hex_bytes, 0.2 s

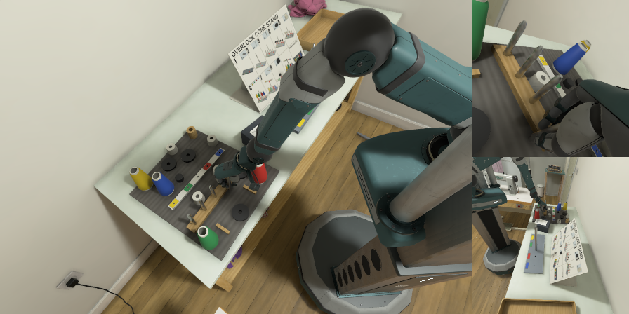R -112 779 394, 0 100 0, -99 0 16, 5, tips 15 35 124, 22 55 125, 4 55 126. Base. Camera 1636, -10 83 54, 99 11 0

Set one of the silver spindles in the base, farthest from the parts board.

800802784800800800FFF800800800800800800800800800800800800
